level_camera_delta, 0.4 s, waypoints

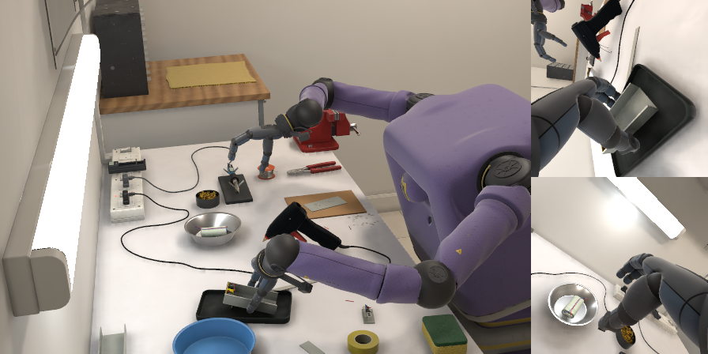R -74 696 1739, -46 88 -15, -88 -47 -9, 71, tips 17 -3 106, 26 84 107, 7 84 107. L -59 849 1339, -50 87 4, -8 0 -100, 66, tips 16 1 106, 26 -81 107, 7 -81 107. Camera 883, -2 39 92, 100 4 0

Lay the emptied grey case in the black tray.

R500500500500500500499t500500501i500500500m500500500 L515468499500500500501t500500500i500499500m500499500
